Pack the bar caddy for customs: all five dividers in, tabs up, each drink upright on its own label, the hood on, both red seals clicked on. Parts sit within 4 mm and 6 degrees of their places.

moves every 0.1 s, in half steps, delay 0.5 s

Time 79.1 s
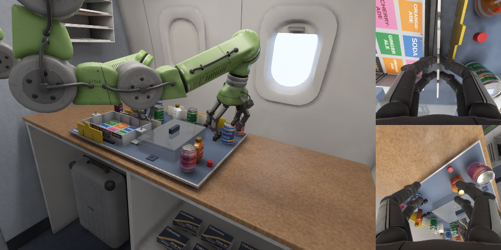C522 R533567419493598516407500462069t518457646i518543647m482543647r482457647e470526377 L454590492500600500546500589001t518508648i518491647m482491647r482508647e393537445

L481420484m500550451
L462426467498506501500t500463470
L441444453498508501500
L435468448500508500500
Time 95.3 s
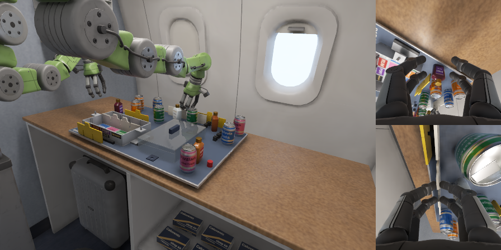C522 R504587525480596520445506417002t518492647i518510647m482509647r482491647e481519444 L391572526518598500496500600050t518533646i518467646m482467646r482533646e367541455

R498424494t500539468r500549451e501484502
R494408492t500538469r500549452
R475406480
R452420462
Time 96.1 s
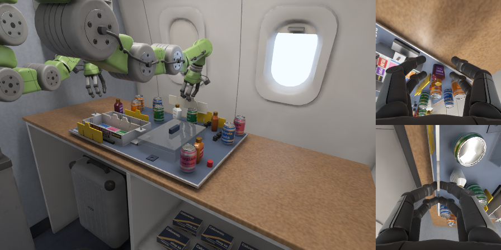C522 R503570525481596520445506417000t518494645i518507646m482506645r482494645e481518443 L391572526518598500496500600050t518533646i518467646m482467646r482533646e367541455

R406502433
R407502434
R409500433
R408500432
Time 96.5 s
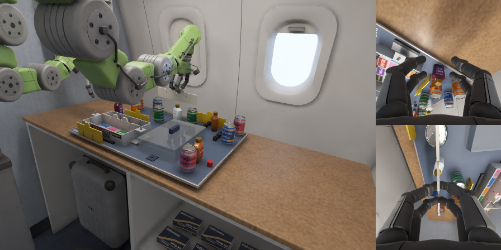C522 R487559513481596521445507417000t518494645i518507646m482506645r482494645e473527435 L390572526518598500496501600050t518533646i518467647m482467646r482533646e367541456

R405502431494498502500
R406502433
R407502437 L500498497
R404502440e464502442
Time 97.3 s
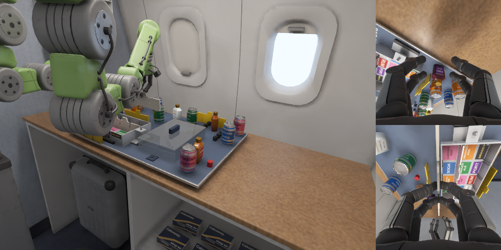C522 R447559485480596519445505417000t518494645i518507646m482506645r482494645e451539410 L390572526518598500496501600050t518533646i518467647m482467646r482533646e367541456

R474542454
R492546475
R498538491t501536472i500452454m500452455r500547456
R500524497498500501500t501531478i500456463m500457464r500542465
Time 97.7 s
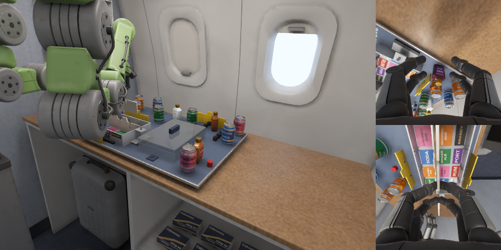C522 R426560475480596519445505416000t518494645i518507646m482506645r482494645e444541399 L390572525518598500496501600050t518533646i518467646m482467646r482533646e367541456

R500512497t501528482i500460469m500461470r500538471
R500504497t500528482
hold
hold
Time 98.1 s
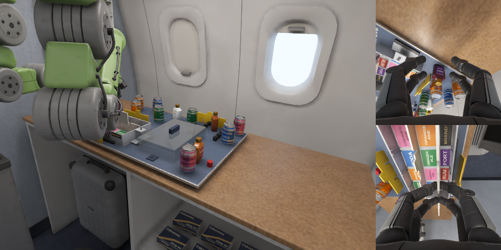C522 R421569467479596518445504416000t518494645i518507646m482506645r482494645e442549391 L391572525518598500496500600050t518533646i518467647m482467646r482533646e367541456

hold
hold
hold
R502500499
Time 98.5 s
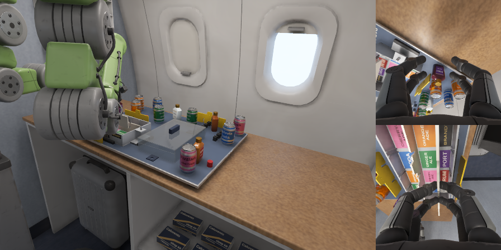C522 R421572467479596518445504416000t518494645i518507646m482507645r482494645e442552390 L390572526518598500496500600050t518533646i518467646m482467646r482533646e367541456

R502500499
hold
hold
hold
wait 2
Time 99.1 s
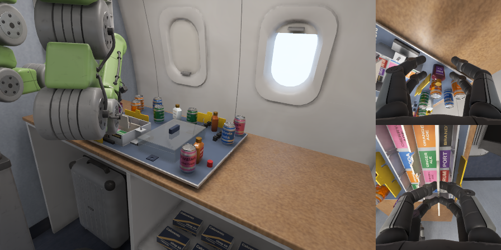C522 R421572467479596518445503416000t518494645i518507646m482507645r482494645e442552391 L390572526518598500496500600050t518533646i518467646m482467646r482533646e367541456

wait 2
R502500499497498503500t500526484i500462472m500463473r500536475
R503502500494496505500t500522488i500468478m500469480r500530481
R503508500t500519490i500472482m500473484r500526485
R502514499t501516491i500475485m500476486r500523487
R502524496500500500500t501515493i499477487m499478488r499521489e502510493
R502530496t500514493i499479488m499480489r499519490e501510489
R500534497t500513494i499480489m499481490r499518491e501512489
R500536497i499481490m499483491
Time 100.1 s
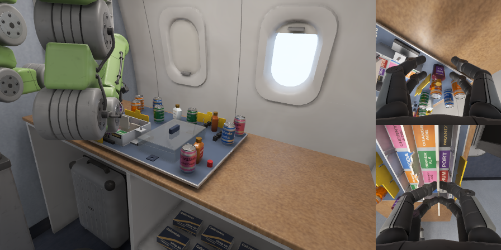C522 R422573467476596515447500415000t518493646i518507646m482507646r482493646e443551392 L390572525518598500496500600050t518533646i518467646m482467646r482533646e367541456

R500534497t500512494i499482490r499517491
R500530497r499517492
R499520498i499482491m499484492r499516492
R500510497
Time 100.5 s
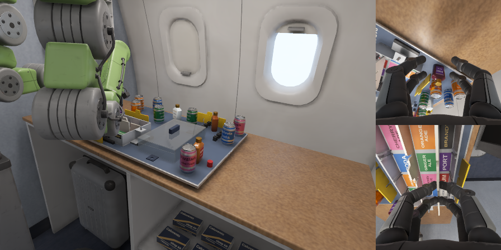C522 R422579467476596514447500415000t518493646i518507646m482507646r482493646e443553390 L390572526518598500496500600050t518533646i518467646m482467646r482533646e367541456

R500502497t500511495i499483491
hold
hold
R502502499t500506498i500491496m500492497r500508497
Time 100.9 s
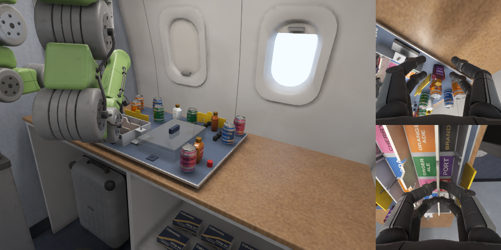C522 R422586467476596514447500415000t518493646i518507646m482507646r482493646e443557389 L391572526518598500496500600050t518533646i518467646m482467646r482533646e367541456

Rt500500499i500499500m500499500r500501500
R500504497t500499500i500501500m500501500r500499500
Rt500498500i500501500m500501500r500498500
Rt500498500i500502499m500502499r500498499
Rt500497500i500502500m500502500r500498500
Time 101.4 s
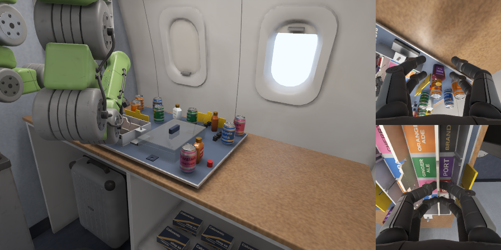C522 R422586467476596515447500415000t518493646i518507646m482507646r482493646e443558388 L390572525518598500496500600050t518533646i518467647m482467646r482533646e367541456

Rt500492500i500508500m500509500r500491500
Rt500490500i500510500m500510500r500490500
hold
Ri500505500m500505500
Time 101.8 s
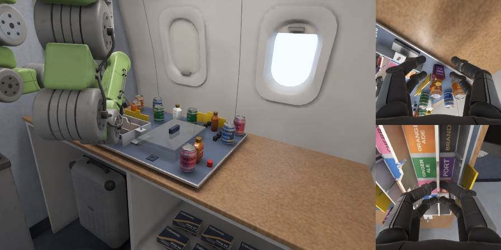C522 R422587467476596515447500415002t518491646i518509647m482509647r482491647e443558388 L390572525518598500496500600050t518533646i518467647m482467646r482533646e367542456

hold
hold
R500498497
R500488497e500488500 L500488497e500490500
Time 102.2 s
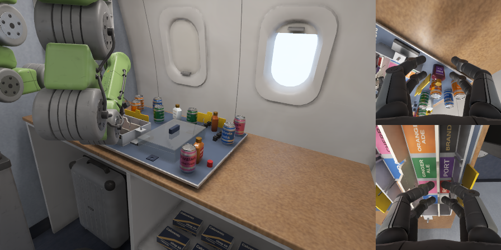C522 R422587467476596514447500415016t518484646i518515646m482516646r482484646e443558388 L390572526518598500496500600050t518533646i518467646m482467646r482533646e367541456

R500474497e501472502 L500472497e500474500
R500460497e500460503 L500458497e500460500
R500450497e500454503 L500450497e500450500
R500442497e500448506 L500444497e500446500
R500448497e500450503 L500448497e500450500
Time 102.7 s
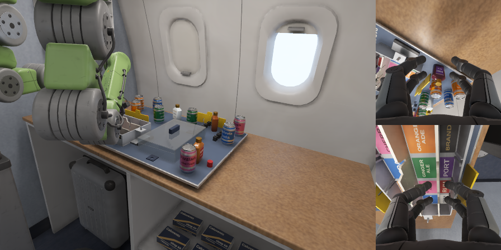C522 R422587467476596515447500415025t518480646i518520646m482520646r482480646e443558388 L390572526518598500496500600050t518533646i518467646m482467646r482533646e367541456

R502454499e500454503 L500452497e500454500
R502462499e500458500 L500460497e500462500
R500474497e500466497 L500474497e502474499
R500490497e500484500
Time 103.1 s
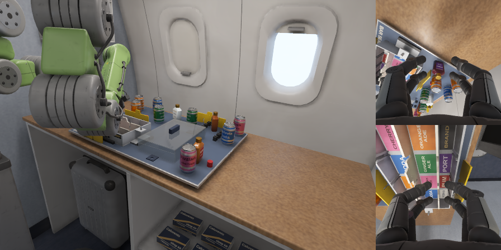C522 R422579467476596514447500415025t518480646i518520646m482520646r482480646e443551388 L391564526518598500496500600050t518533646i518467647m482467646r482533646e367533456

Re500498503
hold
hold
L500496497
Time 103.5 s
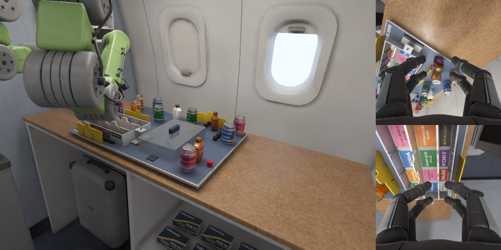C522 R422569467476596514447500415025t518480646i518520646m482520646r482480646e443540388 L391554526518598500496500600050t518533646i518467646m482467646r482533646e367523456

R510498499
R536498511502500496500
R562498523502502493500
R581498531501502492500
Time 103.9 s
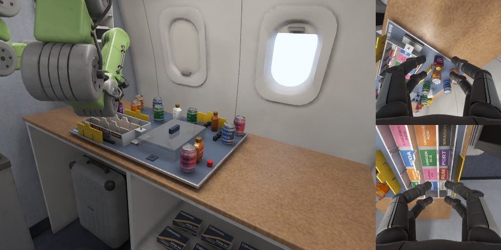C522 R422568467476596514447500415025t518480646i518520646m482520646r482480646e443539388 L390553526518598500496501600050t518533646i518467646m482467646r482533646e367522456

R592500534502502490500
R598498538504502489500
R599498536504504489500
R599498536504504489500
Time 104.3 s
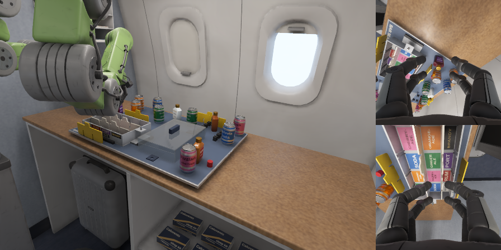C522 R427567469478596515447501415025t518480646i518520646m482520646r482480646e443538389 L390553525518598500496500600050t518533646i518467646m482467646r482533646e367522456

R599498536504502489500
R598496538504502486500
R598498538504502486500
R599498536504502489500
